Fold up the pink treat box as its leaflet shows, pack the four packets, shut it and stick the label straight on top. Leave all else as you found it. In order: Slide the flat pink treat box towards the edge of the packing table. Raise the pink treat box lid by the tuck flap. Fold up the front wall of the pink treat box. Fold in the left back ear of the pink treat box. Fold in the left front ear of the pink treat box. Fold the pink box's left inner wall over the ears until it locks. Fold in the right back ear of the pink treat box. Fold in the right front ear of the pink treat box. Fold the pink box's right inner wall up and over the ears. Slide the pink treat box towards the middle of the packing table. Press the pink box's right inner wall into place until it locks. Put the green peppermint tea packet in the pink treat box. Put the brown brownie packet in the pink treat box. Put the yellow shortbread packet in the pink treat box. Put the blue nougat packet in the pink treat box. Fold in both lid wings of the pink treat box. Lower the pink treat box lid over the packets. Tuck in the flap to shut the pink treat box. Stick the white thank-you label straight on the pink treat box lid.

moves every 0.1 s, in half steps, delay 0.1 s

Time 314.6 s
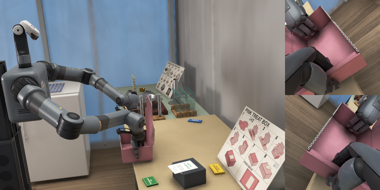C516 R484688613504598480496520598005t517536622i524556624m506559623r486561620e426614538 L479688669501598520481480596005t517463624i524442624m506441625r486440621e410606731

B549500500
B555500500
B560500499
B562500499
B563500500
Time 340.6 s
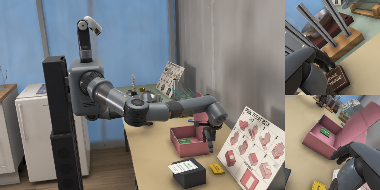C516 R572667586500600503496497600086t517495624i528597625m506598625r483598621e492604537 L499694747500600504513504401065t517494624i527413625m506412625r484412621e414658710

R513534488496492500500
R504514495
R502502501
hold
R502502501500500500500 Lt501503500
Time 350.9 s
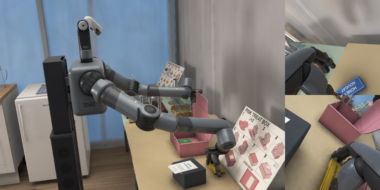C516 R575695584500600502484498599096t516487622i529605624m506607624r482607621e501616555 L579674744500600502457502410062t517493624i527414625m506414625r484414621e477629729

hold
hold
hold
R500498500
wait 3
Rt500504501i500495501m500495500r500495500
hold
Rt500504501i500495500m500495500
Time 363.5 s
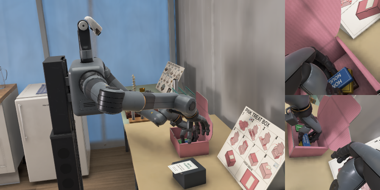C516 R554655588500600500560500580096t517491623i529603625m506603625r482603621e469584520 L555687638502600500401502487031t517481624i525433625m506434625r486436621e473642706

Rt500515501i499488500m500488500r501489500 L500498500t499501500i500500499m500500499r500499500
Rt500512500i499489500m500488500r501489500 L500496500t499501500i500499499m500499499r500498500
Rt500505500i499489500m500488500r501489500 L500492500t500502500i500498500m500498500r500497500
Rt500502500i500501500m500498500r501494500 L500476500t500502500i500497500m500497500r500497500
Rt500511500i500497500m500499500r501494500 L499458502t500505500i501493500m500493500r499493500
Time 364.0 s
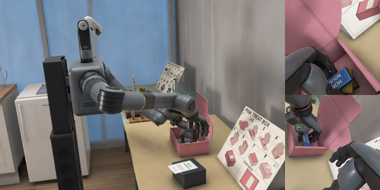C516 R554655588500600500560500580063t517508624i527587625m506588625r484589621e469584520 L555686638502600500401502487034t516483624i525432624m506432624r486434621e473642706

Rt500502500m500498500r500498500 L493436506t500508499i501488500m500487500r499485500
R502498501499502502500t500502500m500495500r500497500 L486420516497500501500t500505499i501489500r499488500
R514486497501506503500i500496500m500495500 L474418535492496504500t500501500m500493500r499492500
R529470492502510505500t500508499i500496500m500499500 L461424554488492508500e481504544
R548454490504522512500t500499500i500499500m500499500 L458432567485490511500e474506548
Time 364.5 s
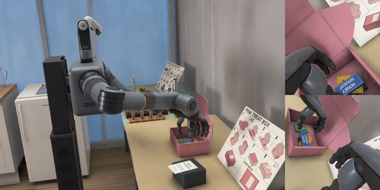C516 R555654588499600501562500579055t517512624i527584625m506583625r484583621e469584520 L551668642501600497401500486054t516490623i527419624m506419625r484419621e473642710

R564444490506534517500t500498500i500499500 L463438576482490515500e468508546
R570444496509540521500 L477442583479488516500e472508541
R567450504511542523500 L493444587477488515500e479502535
R563456515511544523500 L511448590477488515500
R556460527511544523500 L526450591477486515500
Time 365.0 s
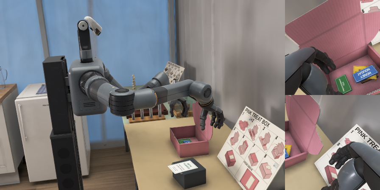C516 R573639587482598512584509553053t517512624i527582625m506582625r484583621e483589528 L543649664490597476404484477054t516489624i527418624m506418625r484418621e465643723

R547466539509544522500 L535454590477486515500
R539472549509544522500 L540456587479488516500
R529480560511544523500 L555462576482490515500
R518490571511542523500e541500539 L572470559483490511500
R504508576509542521500 L587482537486490510500
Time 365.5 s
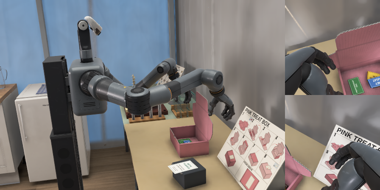C516 R583632599469591528595525521053t517512624i527582625m506582625r484583621e494591536 L553638684481588457410467472054t516489624i527418624m506418625r484418621e469638726

R493524576510540519500 L590494517489492507500
R487534559507530515500 L570508501495496502500
R486532537505518510500 L542518490
R490518515 L517514489
R494504504 L504506495
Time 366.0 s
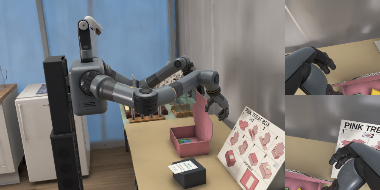C516 R581637617467584544591540494053t517512624i527582625m506582625r484583621e500595543 L572637689478583449414459471054t516489624i527418624m506418625r484418621e481628722

R497498501500500500500
hold
R499502502 L499502497
R494520511 L497518486
R486538520 L493536474500498500500
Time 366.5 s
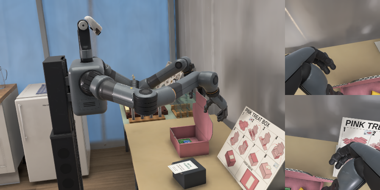C516 R581638618467583544591540493053t517512624i527582625m506582625r484583621e500595543 L573638688479583449413460470054t516489624i527418624m506418625r484418621e481629722

R484546526500506500500 L488546468498494499500
R484544526503512499500 L489544466498488499500
R489528519503524497500 L493528478499476497500
R495510507503536497500 L495510492497466497500
R497500501503542497500 L497500497498458495500
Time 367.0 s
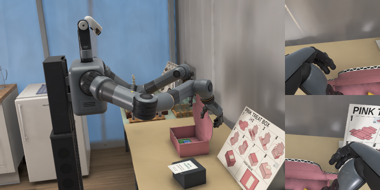C516 R577648624472583548590540484053t517512624i527582625m506582625r484583621e499600543 L571648681485583446417460462054t516489624i527418624m506418625r484418621e476635718

R497500501503544497500e491502490 L499498497498454495500
R499498502505542498500 L501498498497458497500
R499498502505536498500 L501500498497464497500
R499500502503528499500 L499500497499472497500
R497502501501522498500 L498500499501478498500
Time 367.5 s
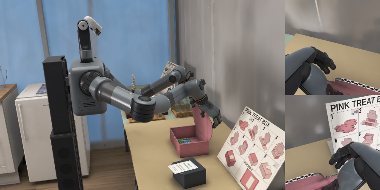C516 R578648624495582558579538452053t517512624i527582625m506582625r484583621e497602541 L572648680510581443436461434054t516489624i527418624m506418625r484418621e472641714

R497500501500518500500 L498500499500482500500
R496500500502518501500r500499500 L496500499498482499500e496502499
R496500500503518499500 L496500500498482499500
R496500500500518500500 L495500502500482500500e497500507
R494500500500520500500r500499499 L494500500500480500500t501499500e501498513
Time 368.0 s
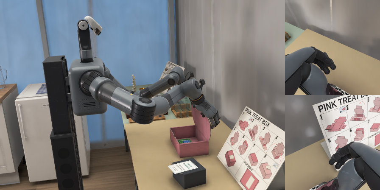C516 R578648624507581559569538439053t517512624i527582625m506582625r484583621e497603542 L572648680522581445449461423054t516489624i527418624m506418625r484418621e471642712

R492500499502524501500 L492500499500476500500
R487500500502532501500 L488500498498468499500e498502493
R485500499504542501500r500498500 L486500497496458500500e501498498
R483500500506546502500 L485500494494454500500t502499500e503500491
R482500504507548503500 L483500494492452499500r500502500e505502487
